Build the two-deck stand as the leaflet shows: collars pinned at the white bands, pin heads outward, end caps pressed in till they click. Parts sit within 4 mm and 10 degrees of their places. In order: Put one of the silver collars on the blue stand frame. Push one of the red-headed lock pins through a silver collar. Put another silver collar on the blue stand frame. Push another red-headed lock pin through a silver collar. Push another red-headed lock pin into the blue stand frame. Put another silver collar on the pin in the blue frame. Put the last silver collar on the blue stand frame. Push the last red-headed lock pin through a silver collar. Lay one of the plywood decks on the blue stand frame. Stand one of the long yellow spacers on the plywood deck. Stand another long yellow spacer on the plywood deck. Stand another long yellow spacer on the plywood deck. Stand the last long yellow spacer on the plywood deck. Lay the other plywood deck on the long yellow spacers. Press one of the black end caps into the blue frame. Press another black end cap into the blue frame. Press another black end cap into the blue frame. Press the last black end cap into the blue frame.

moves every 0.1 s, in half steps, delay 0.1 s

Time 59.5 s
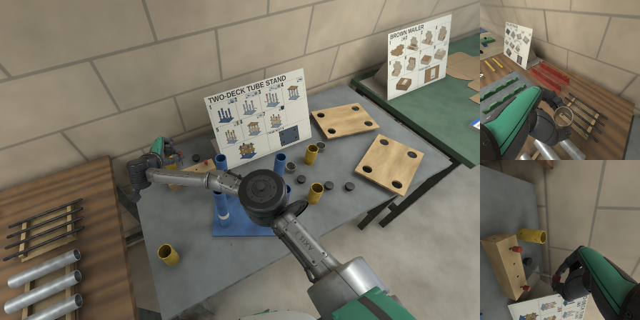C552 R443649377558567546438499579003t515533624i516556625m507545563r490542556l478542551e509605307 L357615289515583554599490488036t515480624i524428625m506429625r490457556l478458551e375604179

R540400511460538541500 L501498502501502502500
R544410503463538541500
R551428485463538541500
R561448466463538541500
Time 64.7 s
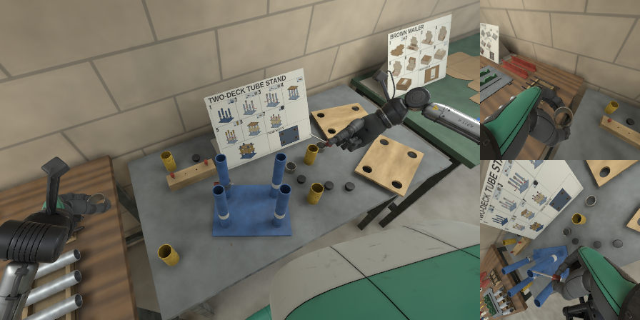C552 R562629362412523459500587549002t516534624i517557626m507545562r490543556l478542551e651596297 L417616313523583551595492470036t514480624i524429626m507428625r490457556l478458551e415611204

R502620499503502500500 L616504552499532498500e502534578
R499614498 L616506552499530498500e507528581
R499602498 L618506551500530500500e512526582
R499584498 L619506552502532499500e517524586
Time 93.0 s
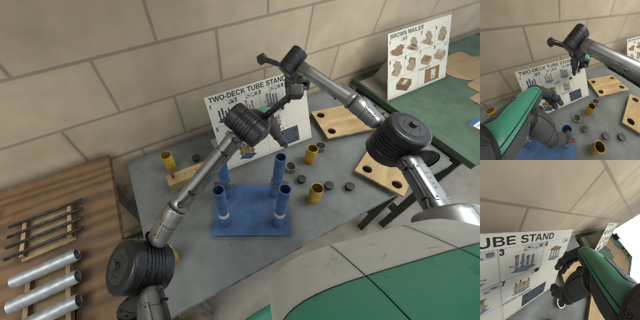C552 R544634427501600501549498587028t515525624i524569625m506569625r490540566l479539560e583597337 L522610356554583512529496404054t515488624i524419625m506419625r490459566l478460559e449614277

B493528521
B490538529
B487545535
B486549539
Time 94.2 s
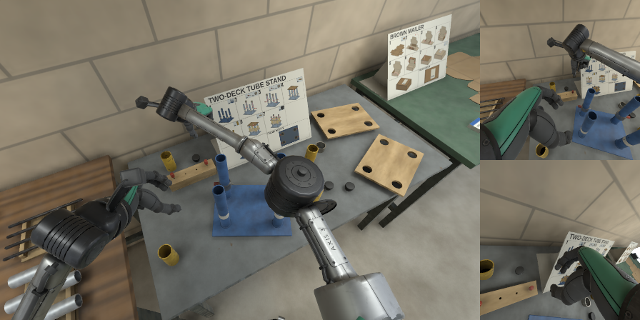C552 R462633386501600502526498597030t515525624i524569625m506570625r490540566l479539560e523597310 L458609312550583526551496414054t515488624i524419625m506419625r490459566l478460559e407614218

hold
hold
hold
hold
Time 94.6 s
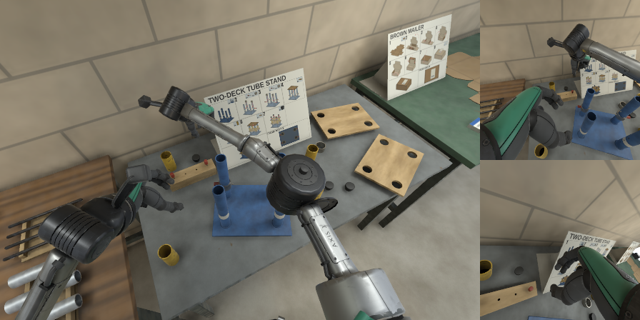C552 R463634388500600502526498597030t515525624i524569625m506570625r490540566l479539560e522597310 L459610313549583525551496414054t515488624i524419625m506419625r490459566l478460559e407614218

hold
hold
R500520500
R498542497
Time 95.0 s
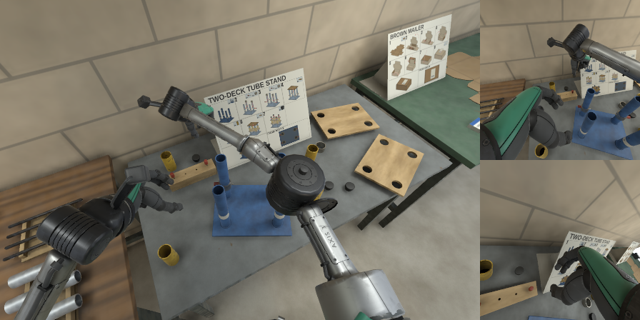C552 R463634388500600502526498597030t515525624i524569625m506570625r490540566l479539560e522597310 L459609313549583525551496414054t515488624i524419625m506419625r490459566l478460559e407614218

R496568498
R497584500498500501500
R497592500
R497586500
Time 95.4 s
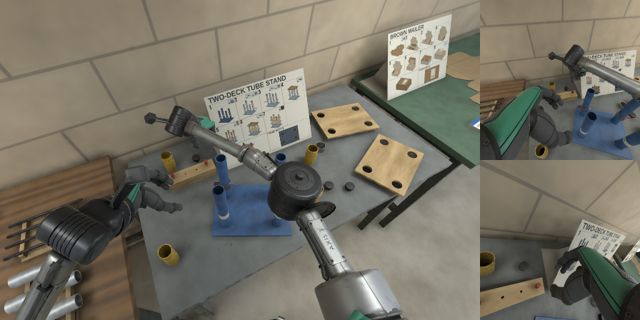C552 R462650387500600501526499597030t515525624i524569625m506570625r490540566l479539560e523603310 L459609313549583525551496414054t515488624i524419625m506419625r490459566l478460559e407614218

R498566497
R498544497
R499522498
hold
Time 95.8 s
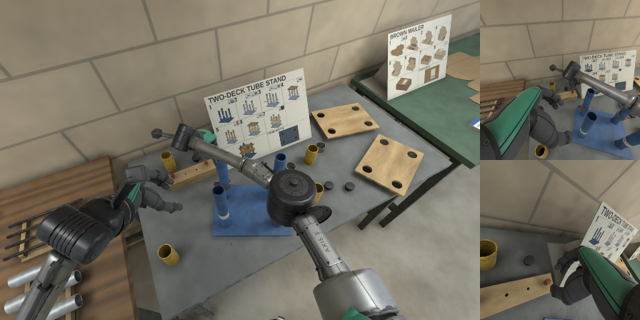C552 R462663387500600501526499597030t515525624i524569625m506570625r490540566l479539560e522609309 L459609313549583525551496414054t515488624i524419625m506419625r490459566l478460559e407614218

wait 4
R499498498
hold
R499498498
hold
hold
R502516499497500500500
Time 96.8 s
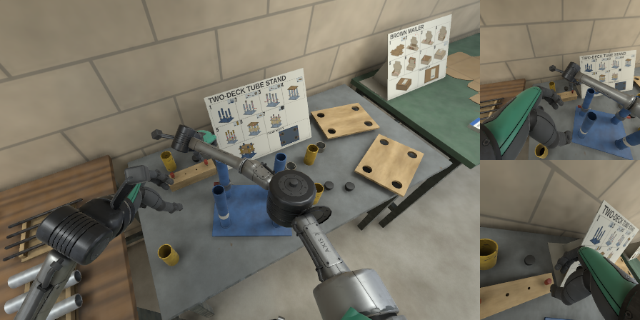C552 R461663387500600501526499597030t515525624i524569625m506570625r490540566l479539560e522610309 L459609313549583525551496414054t515488624i524419625m506419625r490459566l478460559e407614218

R502534499
R502542499
R500538500
R501532502
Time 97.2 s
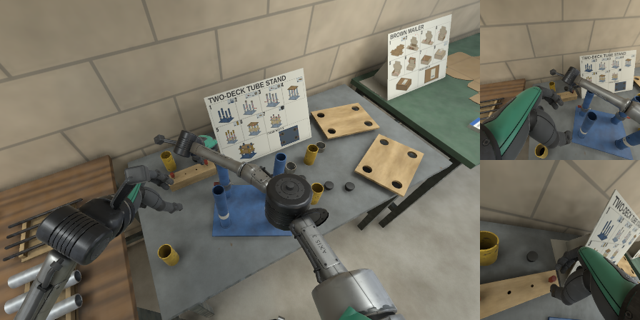C552 R462669386500600500526500597030t515525624i524569625m506570625r490540566l479539560e521612308 L459609313549583525551496414054t515488624i524419625m506419625r490459566l478460559e407614218

R502528499
R500518497
hold
hold
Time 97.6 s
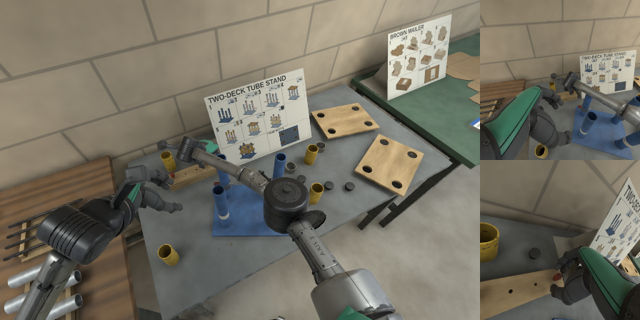C552 R462675386500600500526500597030t515525624i524569625m506570625r490540566l479539560e520614308 L459609313549583525551496414054t515488624i524419625m506419625r490459566l478460559e407614218

hold
Rt500504500i500496500m500496500
hold
Ri500496500m500496500
Rt500503500i500496500m500496500
Ri500496500m500496500
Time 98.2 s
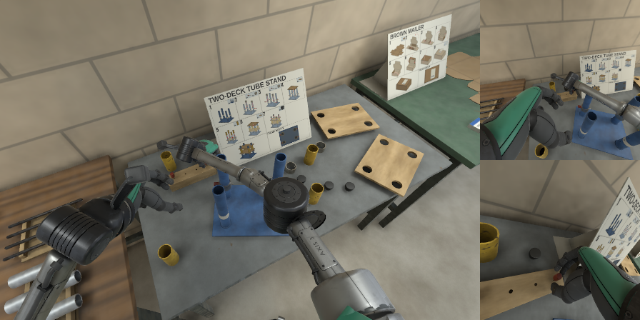C552 R462675386500600500526500597022t515528624i524565625m506566625r490540566l479539560e520614308 L459609313549583525551496414054t515488624i524419625m506419625r490459566l478460559e407614218

Rt500503500i500495500m500496500
Rt500503500i500495500m500496500
Ri500495500m500496500
Rt499503500i500495500m500496500
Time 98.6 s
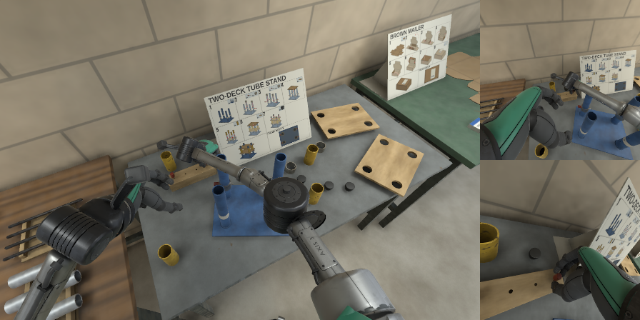C552 R462675386500600500526500597014t516531624i524559625m506561625r490540566l479539560e520614308 L459609313549583525551496414054t515488624i524419625m506419625r490459566l478460559e407614218

Rt499503500i500495500m500496500
Rt500503500i500495500m500501500
Rt500501500i500499500m500499500
Rt501505499i499498499m500497499r500500499l500500499
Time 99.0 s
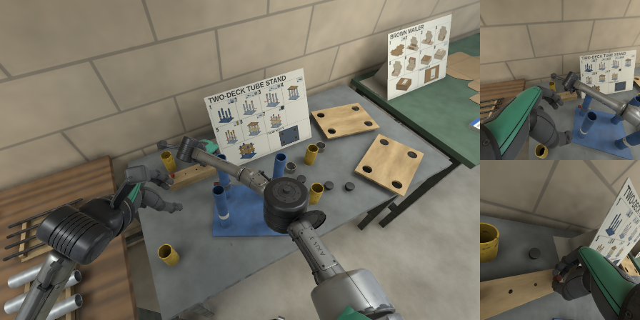C552 R462675386500600500526500597008t515533624i524555626m506558625r490540566l479539560e520614308 L459609313549583525551496414054t515488624i524419625m506419625r490459566l478460559e407614218

Rt501507498i499498498m500495498r500500497l501500497
Ri499497498
Rt501508498i499496499m500495498r500500497l501500497
Rr500500497l500500498
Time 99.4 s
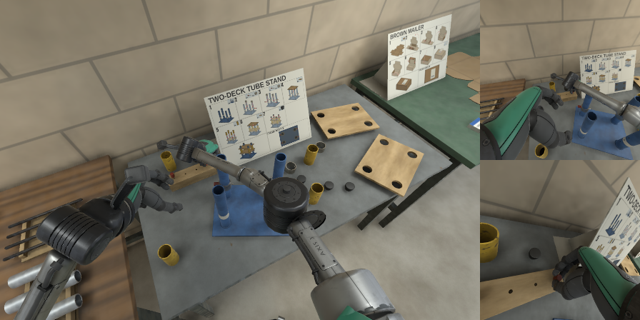C552 R462675386500600500526500597006t515534624i524554625m506557625r490540563l479539557e520614308 L459609313549583525551496414054t515488624i524419625m506419625r490459566l478460559e407614218

Rl500500498
Rr500500497l500500498
R500488500 L491502491500496500500t500503500i500497500m500497500
R500468500r500501497l500501498 L478506476499488498500
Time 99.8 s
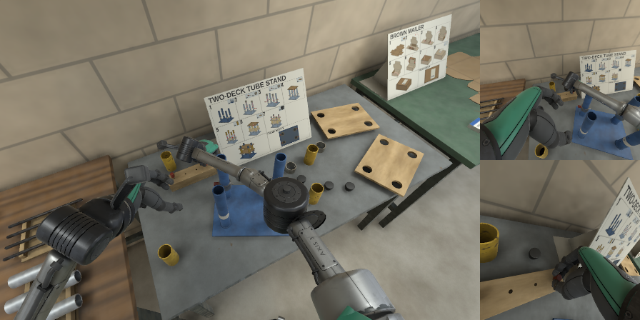C552 R462675386500600500526500597006t515535624i524554626m507557625r490540561l479539555e520614308 L459609313549583525551496414054t515488624i524419625m506419625r490459566l478460559e407614218

R500452500 L458512456499478498500
R502446499499498498500 L440520437499468498500
R502442499r499501499l500501499 L433522430498464497500
R502440499 L433522430496464498500
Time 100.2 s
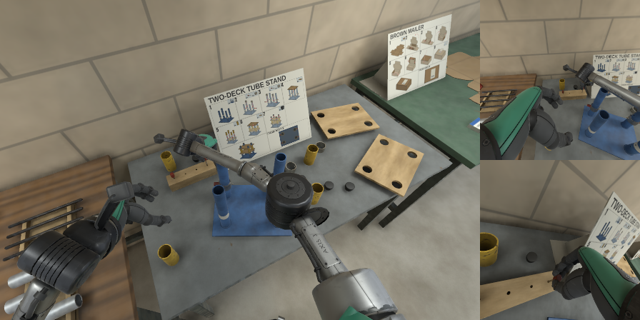C552 R462667387501600500526500597006t515534624i524554626m507557625r490541558l479540553e521611309 L450612305546583533564495423059t515490624i524416625m506416625r490459566l478460559e401618211

R502428499 L441520439496468498500e472508444
R500406500r500502499 L457516454496476498500
R500390500 L475508471497486500500
R502390499 L491504487
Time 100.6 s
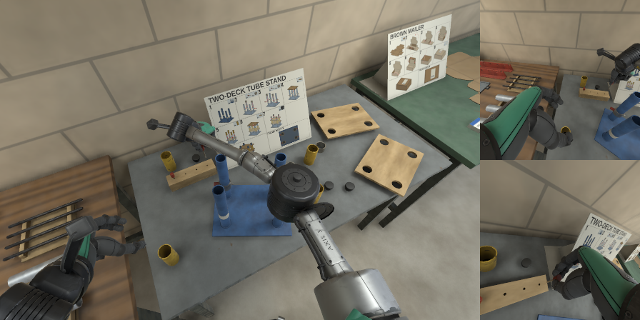C552 R462650387501600499525501597006t515534624i524554626m507557625r490542557l478541552e522604310 L437617292539582541580492441059t515490624i524416625m506416625r490459566l478460559e395621199

R502404499
R500428500
R500458500
R500482500
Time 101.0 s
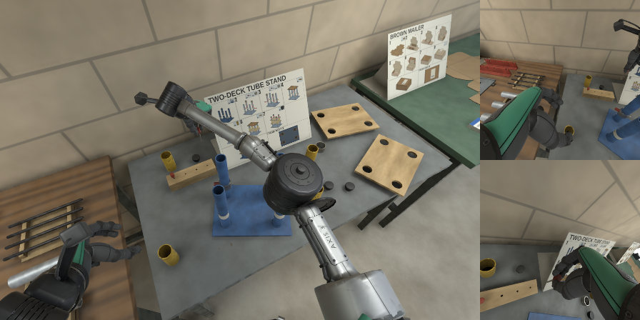C552 R462630386500600499525501597006t515534624i524554626m507557625r490543556l478541552e520594309 L436617291538583542581492443059t515490624i524416625m506416625r490459566l478460559e395621197

hold
hold
hold
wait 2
R502502499 L499500498
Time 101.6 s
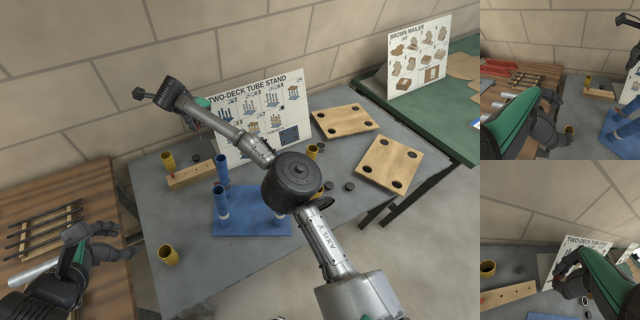C552 R462628387501600499525501597006t515534624i524554626m507557625r490543556l478541552e520593308 L436617291538583541581492442059t515490624i524416625m506416625r490459566l478460559e395621198

hold
R500500500
hold
hold
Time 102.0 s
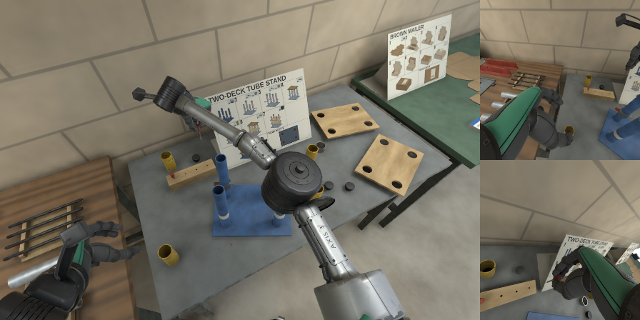C552 R462628387501600499525501597006t515534624i524554626m507557625r490543556l478541552e520594308 L435617291538583541581492442059t515490624i524416625m506416625r490459566l478460559e395621197

hold
B499498500
B498494500
B497488500
B495483500
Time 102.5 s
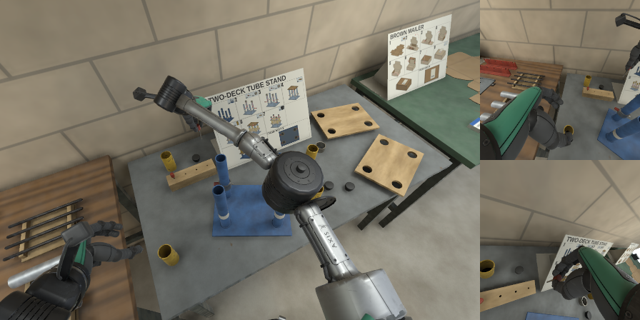C552 R463628387501600499525501597006t515534624i524554626m507557625r490543556l478541552e521593309 L437617291538583542581492442059t515490624i524416625m506416625r490459566l478460559e396621198

B494479500
B493474500
B492470500
B490466500
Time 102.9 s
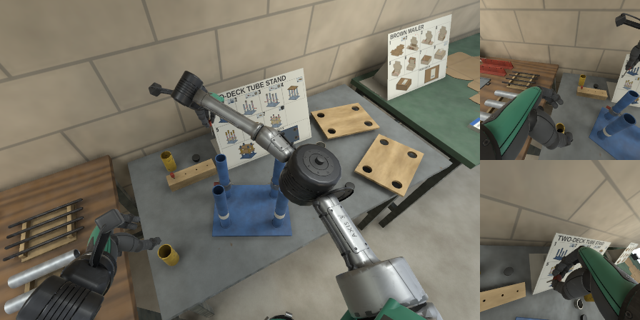C552 R473628392501600499525501597006t515534624i524554626m507557625r490543556l478541552e530593313 L446617296538583542581492442059t515490624i524416625m506416625r490459566l478460559e404621202

B489462500
B489458500
B488455500
B486452500
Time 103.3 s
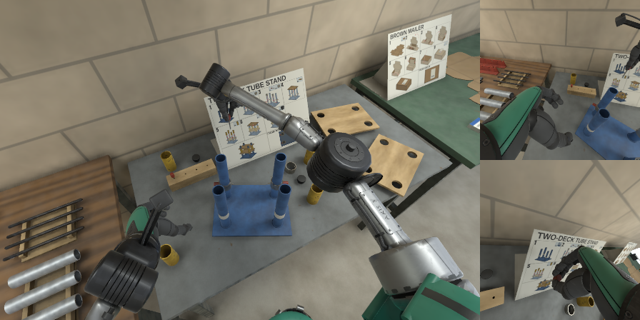C552 R487628398501600499525501597006t515534624i524554626m507557625r490543556l478541552e545593320 L460617302538583542581492442059t515490624i524416625m506416625r490459566l478460559e420621209

B486450500
B486448500
B485446500
B484445500
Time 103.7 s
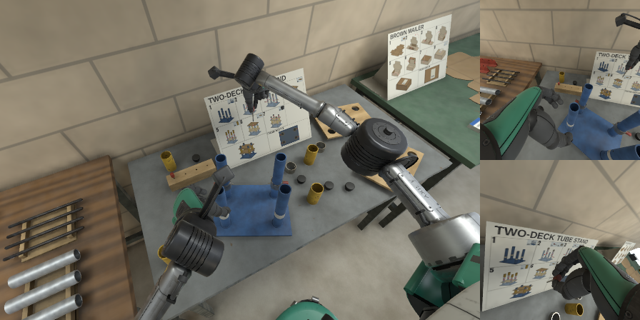C552 R510628409501600499525501597006t515534624i524554626m507557625r490543556l478541552e565593329 L484617313538583541581492442059t515490624i524416625m506416625r490459566l478460559e440621218

B484444499
R502498499 B484443499
B484443500
B485444500
